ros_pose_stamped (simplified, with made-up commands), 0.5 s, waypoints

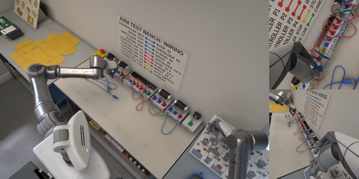R 562 -330 1122, -25 23 -94, 68 74 0, 10, tips 17 32 122, 18 70 124, 6 47 80, -11 43 71. L 627 432 941, 8 28 -96, -94 33 2, 2, tips 16 -37 134, 17 -63 135, 7 -49 68, -11 -46 60. Base. Camera 1 -364 2058, 45 41 -79, 68 -73 0
right_pose: {position: {x: 0.5616, y: -0.3303, z: 1.1216}, orientation: {x: -0.357, y: -0.918, z: -0.063, w: 0.160}}
right_gripper: {position: 0.0103}
right_thumb: {thumb_x: 0.0166, thumb_y: 0.0319, thumb_z: 0.1221}
right_index: {index_x: 0.0181, index_y: 0.0699, index_z: 0.1239}
right_middle: {middle_x: 0.0064, middle_y: 0.0469, middle_z: 0.0803}
right_ring: {ring_x: -0.0107, ring_y: 0.0434, ring_z: 0.0713}
left_pose: {position: {x: 0.6270, y: 0.4318, z: 0.9414}, orientation: {x: -0.571, y: 0.808, z: 0.093, w: 0.117}}
left_gripper: {position: 0.0023}
left_thumb: {thumb_x: 0.0164, thumb_y: -0.0374, thumb_z: 0.1336}
left_index: {index_x: 0.0171, index_y: -0.0627, index_z: 0.1351}
left_middle: {middle_x: 0.0071, middle_y: -0.0491, middle_z: 0.0676}
left_ring: {ring_x: -0.0107, ring_y: -0.0464, ring_z: 0.0603}
base: {forward: 0.0000, left: 0.0000, turn_left: 0.000}

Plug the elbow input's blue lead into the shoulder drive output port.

right_pose: {position: {x: 0.5617, y: -0.3305, z: 1.1215}, orientation: {x: -0.357, y: -0.918, z: -0.064, w: 0.159}}
right_thumb: {thumb_x: 0.0168, thumb_y: 0.0321, thumb_z: 0.1219}
right_index: {index_x: 0.0180, index_y: 0.0692, index_z: 0.1238}
right_middle: {middle_x: 0.0063, middle_y: 0.0472, middle_z: 0.0807}
left_pose: {position: {x: 0.6753, y: 0.4479, z: 0.9259}, orientation: {x: -0.623, y: 0.689, z: 0.252, w: 0.273}}
left_gripper: {position: 0.0000}
left_thumb: {thumb_x: 0.0194, thumb_y: -0.0712, thumb_z: 0.1169}
left_index: {index_x: 0.0241, index_y: -0.0295, index_z: 0.1172}
left_middle: {middle_x: 0.0070, middle_y: -0.0491, middle_z: 0.0678}
left_ring: {ring_x: -0.0108, ring_y: -0.0464, ring_z: 0.0604}
base: {forward: 0.0000, left: 0.0001, turn_left: 0.000}
